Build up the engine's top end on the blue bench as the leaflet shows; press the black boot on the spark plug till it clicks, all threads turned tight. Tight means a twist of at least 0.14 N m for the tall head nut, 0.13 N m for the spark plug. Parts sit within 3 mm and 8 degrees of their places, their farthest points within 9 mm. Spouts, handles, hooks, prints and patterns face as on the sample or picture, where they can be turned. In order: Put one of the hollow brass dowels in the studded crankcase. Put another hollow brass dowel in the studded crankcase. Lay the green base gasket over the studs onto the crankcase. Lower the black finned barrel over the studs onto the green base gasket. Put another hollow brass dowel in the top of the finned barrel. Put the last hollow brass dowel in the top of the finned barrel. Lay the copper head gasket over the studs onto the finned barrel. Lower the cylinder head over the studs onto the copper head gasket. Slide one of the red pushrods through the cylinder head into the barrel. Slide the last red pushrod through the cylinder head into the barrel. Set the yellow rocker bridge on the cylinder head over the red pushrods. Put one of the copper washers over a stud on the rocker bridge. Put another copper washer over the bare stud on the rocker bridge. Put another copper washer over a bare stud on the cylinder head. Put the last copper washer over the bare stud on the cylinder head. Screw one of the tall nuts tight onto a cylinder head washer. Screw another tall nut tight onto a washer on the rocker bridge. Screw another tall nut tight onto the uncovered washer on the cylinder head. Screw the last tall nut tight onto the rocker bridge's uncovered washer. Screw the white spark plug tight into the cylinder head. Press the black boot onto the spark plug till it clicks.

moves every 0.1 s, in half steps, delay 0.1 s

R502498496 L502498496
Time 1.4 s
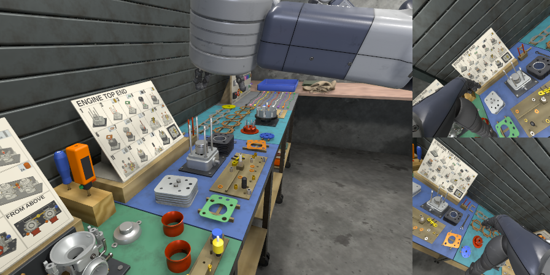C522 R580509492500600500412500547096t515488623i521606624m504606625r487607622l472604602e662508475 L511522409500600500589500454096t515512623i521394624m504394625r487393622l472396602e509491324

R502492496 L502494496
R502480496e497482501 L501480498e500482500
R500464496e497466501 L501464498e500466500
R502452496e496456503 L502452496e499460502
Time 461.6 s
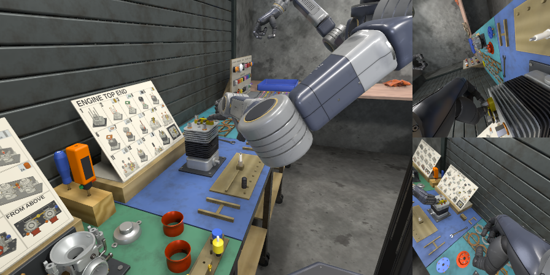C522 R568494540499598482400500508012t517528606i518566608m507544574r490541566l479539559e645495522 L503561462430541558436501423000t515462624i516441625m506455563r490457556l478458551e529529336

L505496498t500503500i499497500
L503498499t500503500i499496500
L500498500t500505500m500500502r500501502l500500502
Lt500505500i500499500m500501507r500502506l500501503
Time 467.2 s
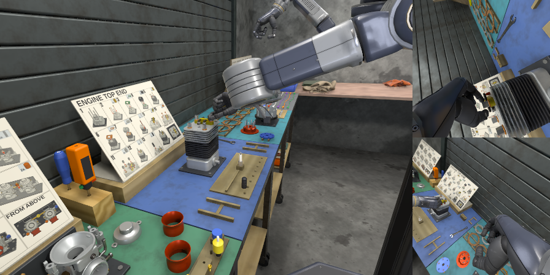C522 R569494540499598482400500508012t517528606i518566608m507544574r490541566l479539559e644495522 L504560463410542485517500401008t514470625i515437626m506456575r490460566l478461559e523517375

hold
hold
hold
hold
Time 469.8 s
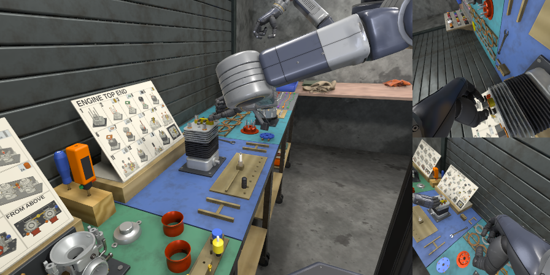C522 R569494540499598482400500508012t517528606i518566608m507544574r490541566l479539559e645495522 L504561463409541510490500401008t515470625i515437626m506456575r490460566l478461559e519513364

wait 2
L502498496
hold
Lt501494500i501506500
hold
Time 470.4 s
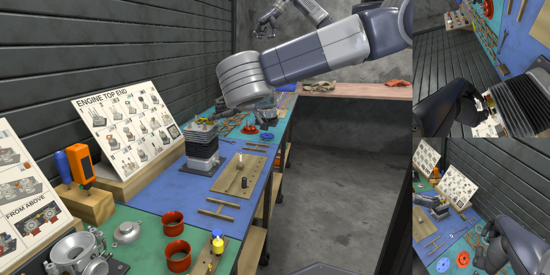C522 R569494540499598482400500508012t517528606i518566608m507544574r490541566l479539559e645495522 L504561463409541510490500401008t515470625i515437626m506456575r490460566l478461559e519513364

Lt500494500i501506500
Lt500498499i500503499
Lt502483494i503518493m500500498r500500499l501500499
Lt504467484i506532483m500500497r500500497l501500497
Lt506458476i509541474
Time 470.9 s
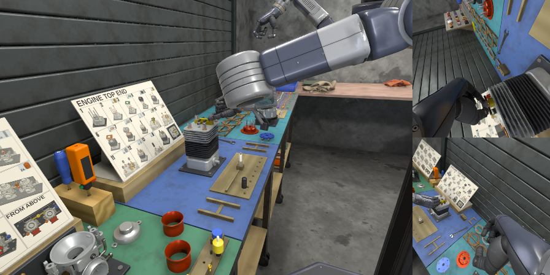C522 R569494540499598482400500508012t517528606i518566608m507544574r490541566l479539559e645495522 L504561463409541510490500401001t515466625i516442626m506456574r490460566l479461559e519513364

Li509540474m500500497r500500497
Lm500500497r500500497l500500498
Lm500500497l500500498
Lm500500497r500500497l500500498
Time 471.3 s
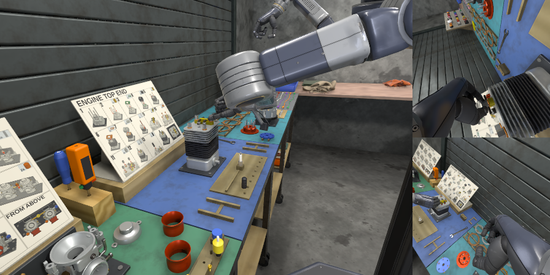C522 R569493540499598482400500508012t517528606i518566608m507544574r490541566l479539559e645495522 L504561463409541510490500401000t516463624i516442625m507456571r490460562l479460556e519513363

Lm500500497r500500497l501499498
hold
L502498496500508500500m500500497r500499497l500499498
L502498496500522500500e489480472
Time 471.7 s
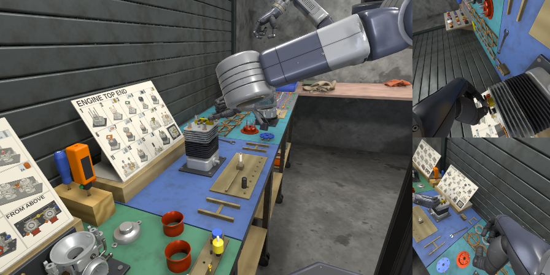C522 R569494540499598482400500508012t517528606i518566608m507544574r490541566l479539559e645495522 L504561463409541510490500401000t516463624i516442625m507456567r490460559l479460553e519513363

L503498495500532500500
L502498492500536500500t505460477m500500497r499499499l500499499
L502498492500536500500
L503498495500536500500
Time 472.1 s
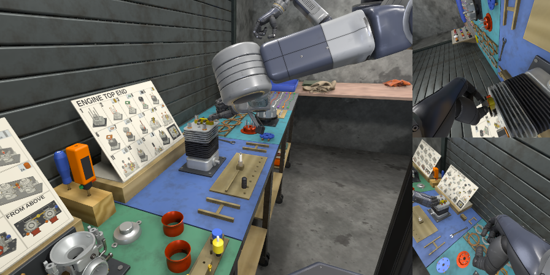C522 R568493540499598482400500507012t517528606i518566608m507544574r490541566l479539559e644495522 L504561463413540528469500405000t516463624i516442626m507456565r490459557l478459552e517509355

L503498495501536498500t504462478i509542473m500499499r500498499l500500499
L503498493501536498500
L503498493500536500500
L505498494500538500500
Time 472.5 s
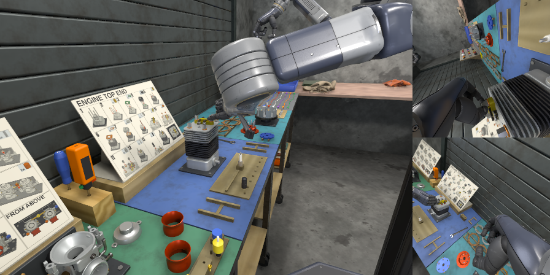C522 R568493540499598482400500508012t517528606i518566608m507544574r490541566l479539559e645495522 L503561462423541550446500416000t516462623i516441626m507455563r490457556l478458551e517508344

L505498494500538500500
L503498493500538500500
L503498493501538498500i510543472
L505500494501536498500t503464480e517538501
